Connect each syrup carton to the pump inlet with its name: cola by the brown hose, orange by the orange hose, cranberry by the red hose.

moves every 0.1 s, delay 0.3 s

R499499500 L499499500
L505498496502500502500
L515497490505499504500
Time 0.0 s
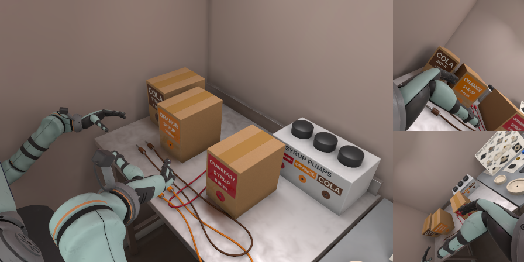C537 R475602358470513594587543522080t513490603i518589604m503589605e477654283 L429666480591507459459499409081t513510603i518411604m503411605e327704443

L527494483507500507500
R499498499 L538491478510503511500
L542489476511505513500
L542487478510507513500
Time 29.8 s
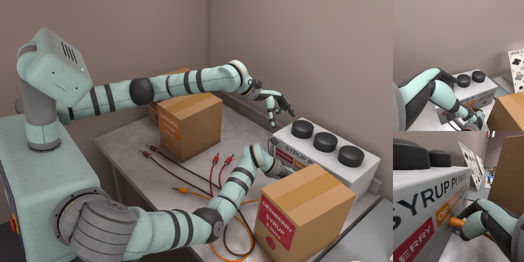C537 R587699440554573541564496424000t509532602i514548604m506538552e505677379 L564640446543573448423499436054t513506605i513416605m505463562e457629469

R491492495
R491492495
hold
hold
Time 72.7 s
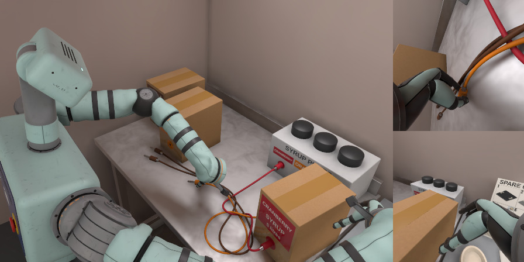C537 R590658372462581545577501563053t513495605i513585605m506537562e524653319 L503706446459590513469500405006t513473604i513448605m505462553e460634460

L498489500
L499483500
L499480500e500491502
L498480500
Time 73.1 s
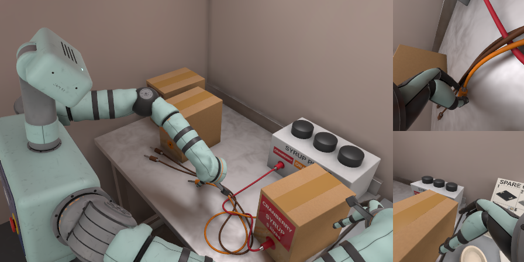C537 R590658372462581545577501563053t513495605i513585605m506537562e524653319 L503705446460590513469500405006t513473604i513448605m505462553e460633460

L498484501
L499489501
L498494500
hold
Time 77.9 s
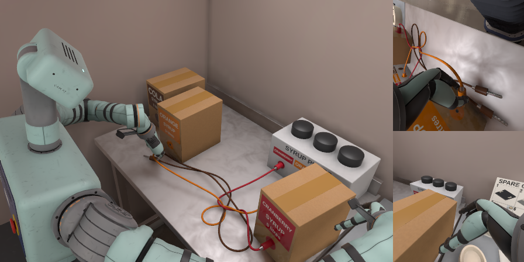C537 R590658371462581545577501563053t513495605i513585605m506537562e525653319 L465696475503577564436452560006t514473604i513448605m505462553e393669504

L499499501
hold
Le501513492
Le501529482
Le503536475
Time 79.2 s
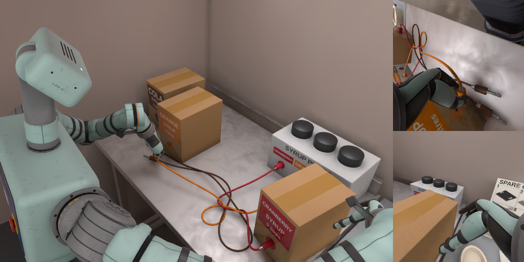C537 R590658372463581545577501563053t513495605i513585605m506537562e524653319 L465696476503577563436453561006t514473604i513448605m505462553e394686491

R497498506 L497499507 B497493500
R497498508 L497498508 B496491500
R496498511 L497498510e494504498 B495490500
R496498513 L496499513 B494488500
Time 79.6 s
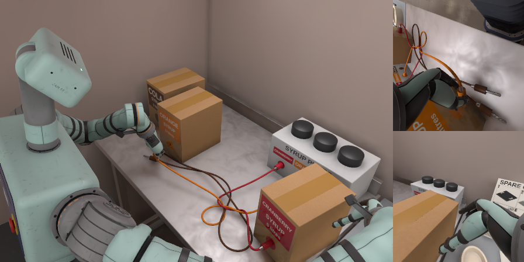C537 R589658372463581545577501563053t513495605i513585605m506537562e525653318 L464696476503577563436453561006t514473604i513448605m505462553e394686490

R496498514 L496499514 B494487500
R496498513 L496498514 B494487500
R496499514 L496499514 B494487500
R495499514 L496499514 B494487501
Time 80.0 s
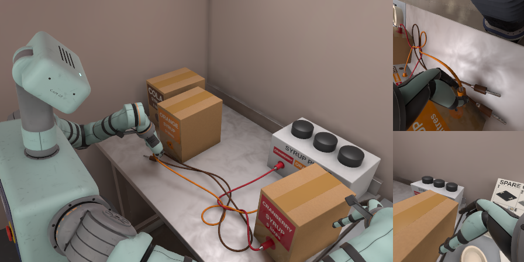C537 R589658372463581545577501563053t513495605i513585605m506537562e526654315 L464696476503577563436453561006t514473604i513448605m505462553e392687485

R495498513 L496498513 B494488501
R496497511 L496498511 B495489500
R496497510 L496499509 B496491500
R497498508 L498499507e499504497 B497493500
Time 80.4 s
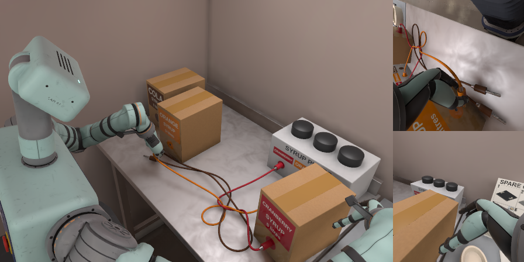C537 R589658372462581545577501563053t513495605i513585605m506537562e528655312 L464696476503577563436453561006t514473604i513448605m505462553e390686480

R498499505 L498499506e500504497 B498495500
R498499503
hold
hold
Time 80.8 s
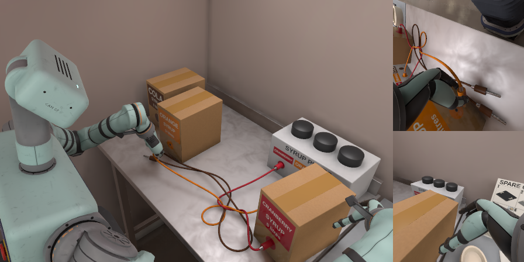C537 R589658372463581545577501563053t513495605i513585605m506537562e529655309 L464696476503577563436453561006t514473604i513448605m505462553e389686475

hold
hold
hold
L499499500500500499500t500482493i503518493
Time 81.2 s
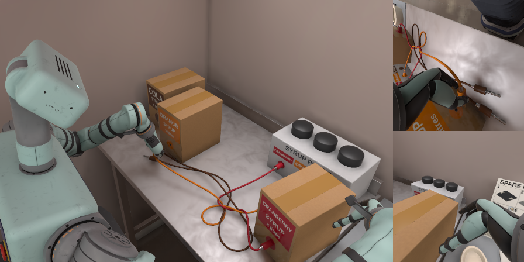C537 R589658372462581545577501563053t513495605i513585605m506537562e529655309 L464696476503577563436453561006t514473604i513448605m505462553e389687474

L498499500500503495500t500478491i504522491
L497499501499505491500i504522490
L496500501499506490500i504523490
L497500501500506490500t502479492
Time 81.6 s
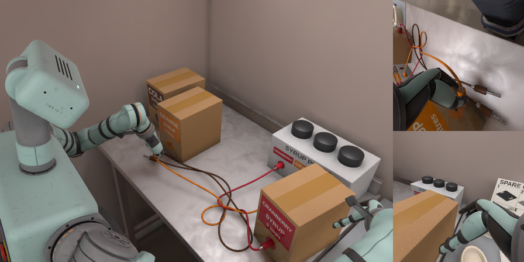C537 R589658372462581545577501563053t513495605i513585605m506537562e529655309 L464696476505577563436454561005t513473604i513448605m505462553e389687474

L497500502500506489500
L497500501500506489500
L497500501500506489500
L497500502500506489500t504486495i501517493e488512479
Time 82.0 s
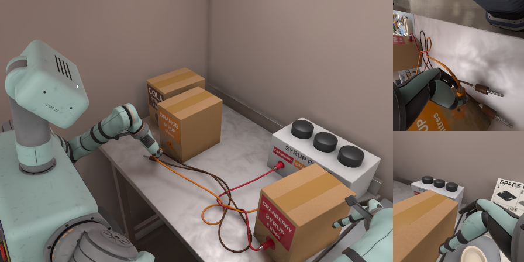C537 R589658372462581545577501563053t513495605i513585605m506537562e529656309 L464696476522576561435464567004t511472604i515448605m505462553e383693468

L497501502500506489500t503492497i499511496
L497501501500506489500
L497500501500506490500t503491497
L497500502500506490500
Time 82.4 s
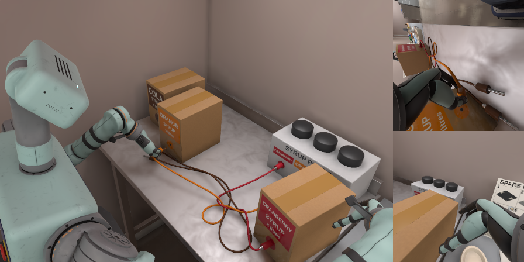C537 R589658372462581545577501563053t513495605i513585605m506537562e529655309 L464696477540571558437475573005t512472604i515448606m505462553e376698459

L497500501500505491500
L498500501500504493500
Lt499489497i502512496
L498499500500501499500
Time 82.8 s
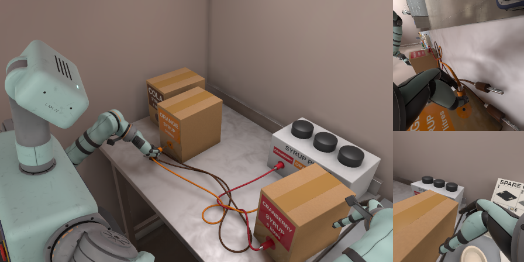C537 R589658372462581545577501563053t513495605i513585605m506537562e529655309 L464697478555564554441485579006t515473604i513448605m505462553e371701452

Lt499488497i502513496
hold
L499499500i502514495
Lt500488496i503515495
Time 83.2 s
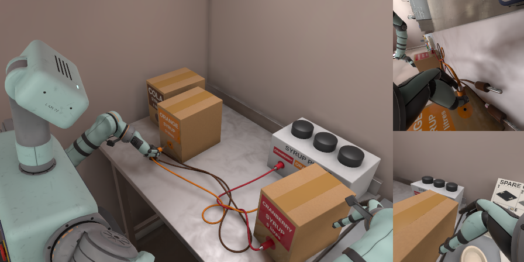C537 R589658372462581545577501563053t513495605i513585605m506537562e529655309 L463697478560561552442488581006t514473604i513448605m505462553e369702449

hold
Lt500487496i503516495
L500498501500502499500i502517494
L502499503501505498500t499486495
L503499504501506498500i502518493
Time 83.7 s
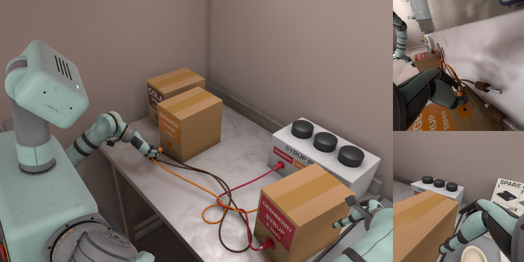C537 R589658372462581545577501563053t513495605i513585605m506537562e529655309 L464697478560561552442488581005t514472604i513447606m505462553e369702449

L503498504t499485495i503518493e507500503
L503498503t500485495e507501501
L503499503i503519493
L503499503t500484494
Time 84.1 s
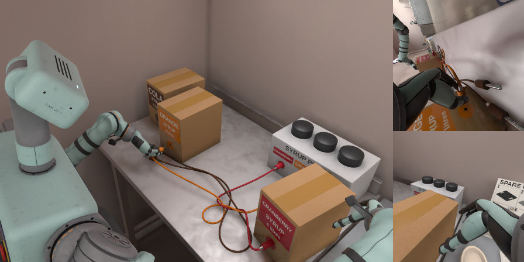C537 R589658372462581545577501563053t513495605i513585605m506537562e529655309 L465697479564560549447488584005t514472604i513447606m505462553e369701451

L503498504t500483494i503520492
L503498504i504520492
L502499503
L501499501t500482493i504521491
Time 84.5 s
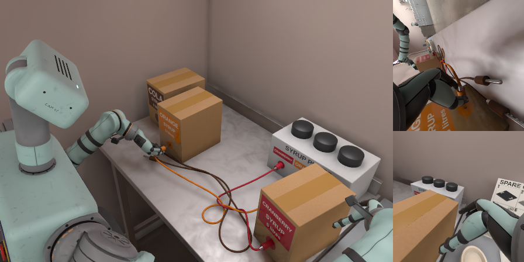C537 R589658372462581545577501563053t513495605i513585605m506537562e529655309 L467697480564559549447488584005t514472604i513448606m505462553e371701451

Lt500481493i501522490
Lt501479492i500524489
hold
hold
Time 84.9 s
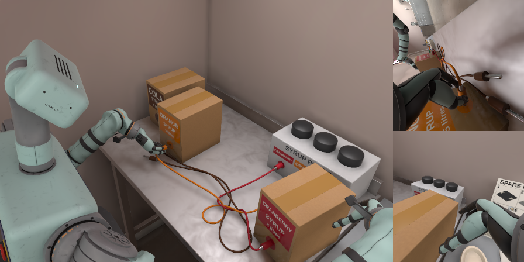C537 R589658372462581545577501563053t513495605i513585605m506537562e529655309 L468697481564559549447488584005t514472604i517448606m505462553e373701452

L500499500501496499500
L501499500501492499500
L502499500501491499500t502482493i502520491
L502498500501491499500t501489497i500514495
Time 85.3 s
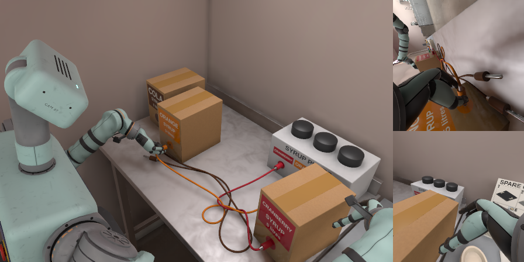C537 R589658372462581545577501563053t513495605i513585605m506537562e529655309 L468697481564559549447488584005t514472604i515448606m505462553e373701452

Lt502487496i501516494
L500499502500498500500t502484495i501518493
L500499502t502481493i502519492
Lt503479492i502521491
